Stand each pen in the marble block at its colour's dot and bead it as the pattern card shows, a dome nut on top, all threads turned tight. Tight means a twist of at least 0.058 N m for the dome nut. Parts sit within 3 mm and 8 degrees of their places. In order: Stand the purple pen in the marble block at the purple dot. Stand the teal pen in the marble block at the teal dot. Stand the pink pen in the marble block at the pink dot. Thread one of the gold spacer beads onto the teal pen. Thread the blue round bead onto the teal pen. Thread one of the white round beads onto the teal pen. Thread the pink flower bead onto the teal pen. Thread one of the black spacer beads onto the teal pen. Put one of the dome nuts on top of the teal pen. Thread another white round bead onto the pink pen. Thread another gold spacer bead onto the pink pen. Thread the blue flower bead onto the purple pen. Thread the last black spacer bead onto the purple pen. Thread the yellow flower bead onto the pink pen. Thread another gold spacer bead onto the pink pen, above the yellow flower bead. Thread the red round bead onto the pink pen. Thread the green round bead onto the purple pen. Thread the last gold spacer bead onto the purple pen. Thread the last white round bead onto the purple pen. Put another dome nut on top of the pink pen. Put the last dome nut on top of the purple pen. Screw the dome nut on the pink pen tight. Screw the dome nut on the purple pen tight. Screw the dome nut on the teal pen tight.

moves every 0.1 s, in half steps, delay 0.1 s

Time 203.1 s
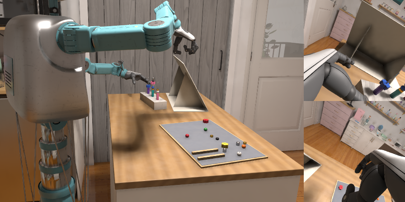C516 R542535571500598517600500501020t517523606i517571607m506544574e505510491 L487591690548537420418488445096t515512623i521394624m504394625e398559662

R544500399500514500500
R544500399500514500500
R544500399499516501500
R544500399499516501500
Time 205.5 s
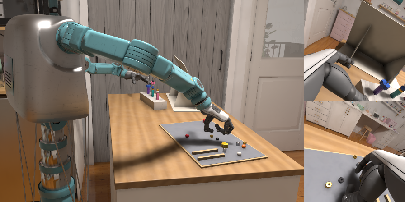C516 R569606513505599516594501466020t517523606i517571607m506544574e493526470 L487591690548537420418488445096t515512623i521394624m504394625e398558662

R502506509499502499500t500505500i500495500
R507518523
R508526527
R506528519t500499500i500499500
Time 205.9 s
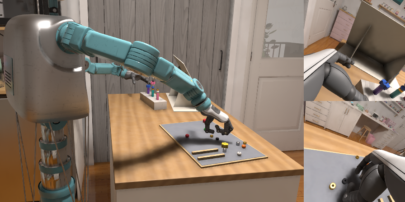C516 R570609516506599516594500465013t517527606i517567607m506544574e495528474 L487591690548537420418488445096t515512623i521394624m504394625e398558662

R502526509t500501499i500498499m500500498
R501522501t500501500i500499500m500500501
R499516501t500501500i500498500m500499500
Ri500501501m500500501
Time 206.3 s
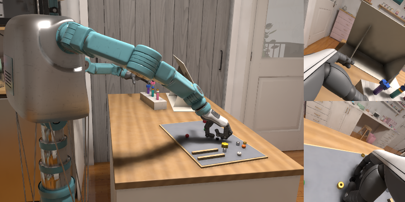C516 R570614517506599516594500465012t517528606i517565607m506543574e496530476 L487591690548537420418488445096t515512623i521394624m504394625e398558662

hold
Ri500501500
hold
Rt501504501i501495500
hold
Ri500495500
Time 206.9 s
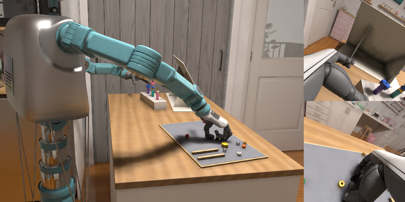C516 R570614517506599516594500466010t517529606i518564608m506543574e496530476 L487591690548537420418488445096t515512623i521394624m504394625e398558662

Rt500503500i500495500
Ri500495500
Rt500502500i501495500
Rt500503500i501495500
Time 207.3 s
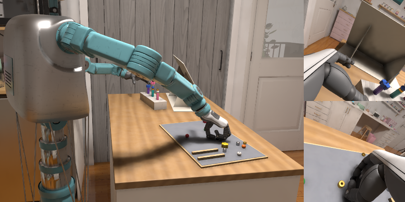C516 R570614517506599516594500465003t518533607i518558608m506543574e496530476 L487591690548537420418488445096t515512623i521394624m504394625e398558662

Rt500500499i500499499
Rt500502498i500497498m500500498
Rt500503497i500496497m500500497
Rt501502498i501497498m500500497
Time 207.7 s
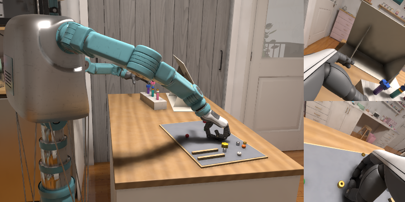C516 R570614517506599516594500465002t518533606i518557608m506544573e496530476 L487591690548537420418488445096t515512623i521394624m504394625e398558662

Rt501504498i501495498m500500497
Rt500503499m500500497
Rt499502499i500497499m500500497
Rm500500497
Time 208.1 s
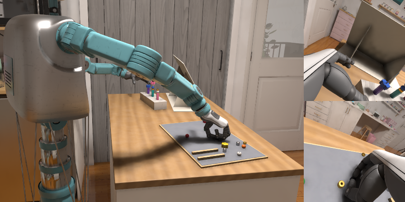C516 R570614517506599516594500465002t518533606i519557608m506544569e496530476 L487591690548537420418488445096t515512623i521394624m504394625e398558662

R500496500t500501499
R501488499m500501500
R501468501
R500444503
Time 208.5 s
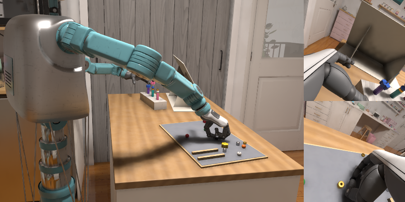C516 R570612517506599516594500466002t518533606i518557608m506544567e495529475 L487591690548537420418488445096t515512623i521394624m504394625e398558662

R497420505500496500500
R495402510500492500500
R495392512500490500500
R495388515500490500500
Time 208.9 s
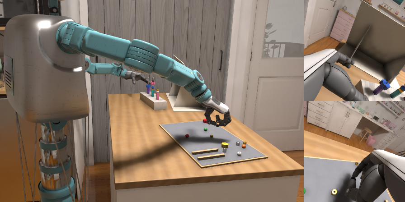C516 R570594519506599516595499469002t518533606i518557608m506545568e493523469 L487591690548537420418488445096t515512623i521394624m504394625e398558662

R495388515500492500500t500502499i501496498m500499500
R493388514501492501500t500503499m500500499
R493388514501490501500t500503498i501495497m500500498
R495388515500490500500t500504498m500500497
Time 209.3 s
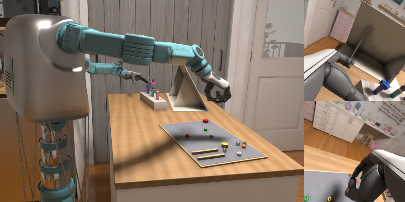C516 R568570522505598517597499475002t518533607i519557608m506544567e491517466 L487591690548537420418488445096t515512623i521394624m504394625e398558662

R493388514499490501500m500500497
R493388514499490501500t500503498i501496498e509476510 Le500502500
R488396526500490500500
R480410547500488500500t500501499i501497499m500500501
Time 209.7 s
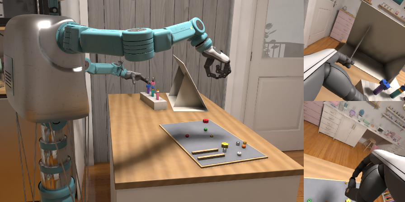C516 R567546525504599517598499482002t518533607i519557608m506544564e492513468 L487591690548537420418488445096t515512623i521394624m504394625e398559662

R469438570500484500500m500500502
R460470591500484500500m500500503
R456492601501484501500i500497498
R454500605501484501500e527492543
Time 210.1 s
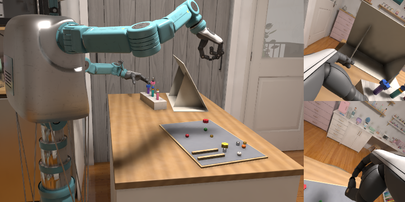C516 R559535541502599517600499493002t518533607i519557608m506544566e498511476 L487591690548537420418488445096t515512623i521394624m504394625e398559662

R453502603500484500500t500502499m500500501
R453500603500484500500
R453500603501484501500
R453500603501484501500
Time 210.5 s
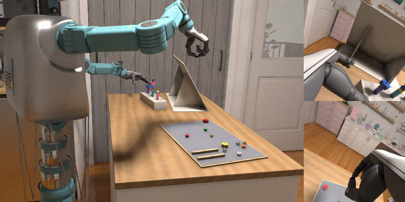C516 R549535563500599517600500505002t518533607i519557608m506544567e504510488 L487591690548537420418488445096t515512623i521394624m504394625e398559662

R453502603500484500500
R454502602500484500500e519488576
R454500602500484500500
R453498603501484501500
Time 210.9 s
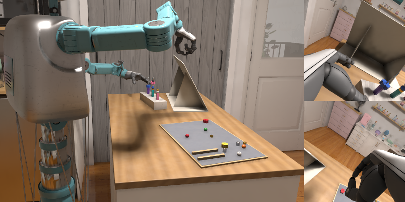C516 R538535585497599517599500517002t518533607i519557608m506544567e508508504 L487591690548537420418488445096t515512623i521394624m504394625e398559662

R453500603501484501500t500503498i501496498m500500499
R454500602501484499500
R454500602501484499500m500500498e496492586
R453502603500484500500t500501499i500497499m500500499e489486587
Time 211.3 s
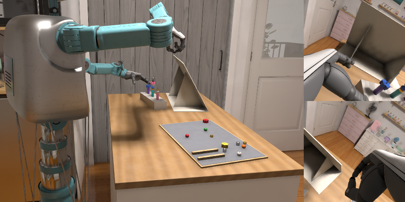C516 R528535607495598517596500528002t518533607i519557608m506544566e508507523 L487591690548537420418488445096t515512623i521394624m504394625e398559662

R453500603500484500500m500500501 Le500498500
R453500603501484499500
R453502603503484500500t500502499
R453498603503484500500i501497498
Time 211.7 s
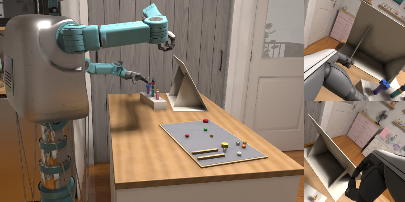C516 R517535629493599516592500540002t518533607i518557609m506544567e503506543 L487592690548537420418488445096t515512623i521394624m504394625e398559662

R454502602501484499500t500503498i501496497e458490591
R454506602501484499500m500500499
R458526591501484499500t500504498m500500498
R467560572500484500500i501495498m500500497
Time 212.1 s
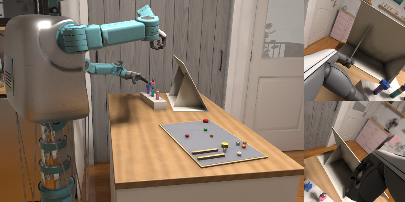C516 R507536651491598515586500550002t518533607i519557608m506544567e493506561 L487591690548537420418488445096t515512623i521394624m504394625e398559662

R478588551501486499500
R485604535503488500500m500501498
R490612525503490500500e492556512
R491612524501490499500t500503498i500496497e488550511
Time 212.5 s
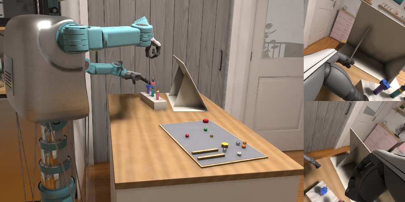C516 R502555661489598514581501559002t518533607i519557609m506545564e489517566 L487591690548537420418488445096t515512623i521394624m504394625e398559662

R492602521500490500500e484550515
R492584518500492500500t500504498i501495497e481546514
R495556512t500503498i501496498e484530512
R498526504t500502499i501497499m500499501
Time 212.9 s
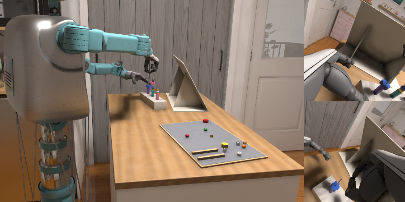C516 R500575665488598513577501564003t518533607i519557608m506545563e485525569 L487591690548537420418488445096t515512623i521394624m504394625e398559662

R500506500m500499502
Rt500501499m500499503
Rm500500503
R498500504
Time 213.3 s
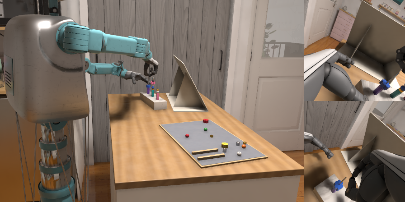C516 R500577665489598514577500564002t518533607i519557609m506544566e485526569 L487591690548537420418488445096t515512623i521394624m504394625e398559662

R494500508500498500500
R491500514
R490500516
R492502512
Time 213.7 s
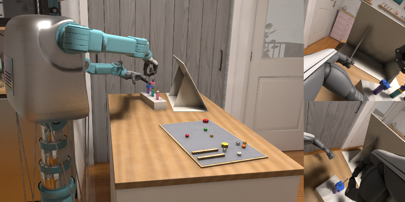C516 R498577667488598513577500564002t518533607i519557609m506544567e482526572 L487591690548537420418488445096t515512623i521394624m504394625e398559662

R497504505
R499504501
R500506500
R500508500
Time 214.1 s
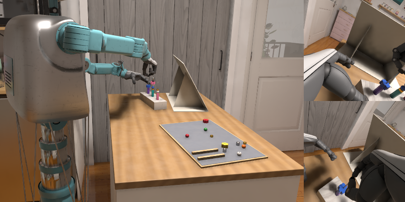C516 R498577669488598513577500564002t518533607i519557609m506544567e481526573 L487591690548537420418488445096t515512623i521394624m504394625e398559662

R500508500
R500506500
hold
hold
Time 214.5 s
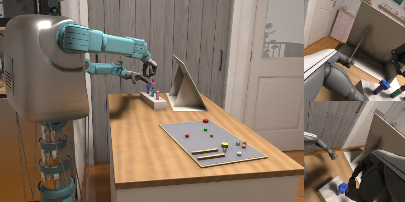C516 R498579669488598513577500564002t518533607i519557609m506544567e481527573 L487591690548537420418488445096t515512623i521394624m504394625e398559662

hold
R500502500
R500504500
hold
hold
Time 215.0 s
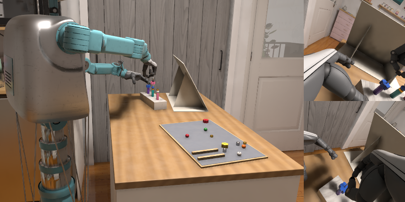C516 R498579669488598513577500564002t518533607i519557609m506544567e481527573 L487591690548537420418488445096t515512623i521394624m504394625e398559662

hold
R500492500
R501486499
R503484495
R505488490
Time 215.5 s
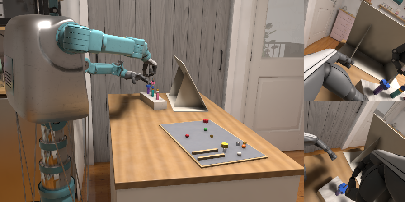C516 R498577668489598513577500564002t518533607i519557609m506544567e482526572 L487591690548537420418488445096t515512623i521394624m504394625e398559662

R509494486
R512500484
R509502486
hold
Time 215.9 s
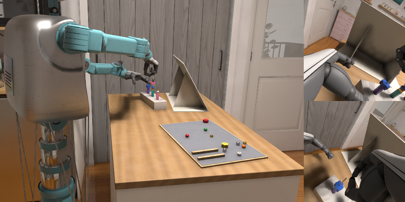C516 R500576665489598514577500564002t518533607i519557609m506544567e485526569 L487591690548537420418488445096t515512623i521394624m504394625e398559662

hold
hold
R494500508
R491500514
R489502518499500499500
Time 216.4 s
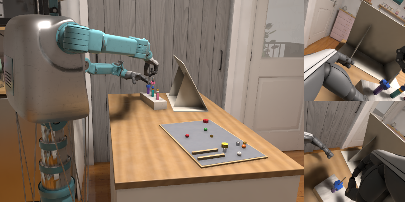C516 R499577666488598513577500564002t518533607i519557609m506544567e483526571 L488591690548537420418488445096t515512623i521394624m504394625e398559662

R490502516
R494502508
R497504503
R500506500
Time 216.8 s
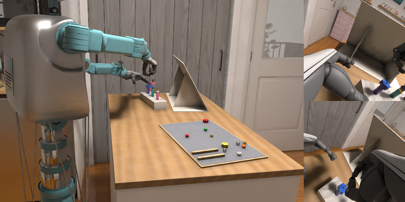C516 R498577669489599513577500564002t518533607i519557609m506544567e481526573 L487591690548537420418488445096t515512623i521394624m504394625e398559662

R500508500
R500508500
R500506500
R500504500
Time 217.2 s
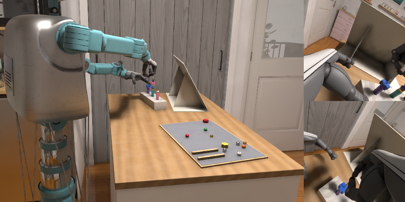C516 R498579669489599513577500564002t518533607i519557609m506544567e480527573 L487591690548537420418488445096t515512623i521394624m504394625e398559662

hold
hold
hold
R500514500
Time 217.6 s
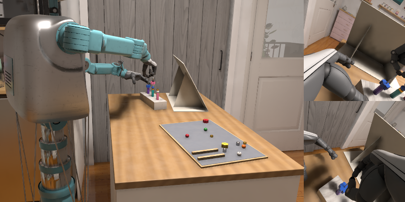C516 R498579669489599513577500564002t518533607i519557609m506544567e480527573 L487591690548537420418488445096t515512623i521394624m504394625e398559662

R500528500
R500538500
R500538500
R500534500
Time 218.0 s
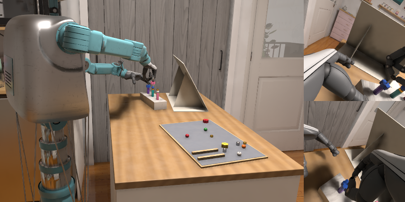C516 R498586669489599513577500564002t518533607i519557609m506544567e479531573 L487591690548537420418488445096t515512623i521394624m504394625e398559662

R500528500
R500518500
hold
hold
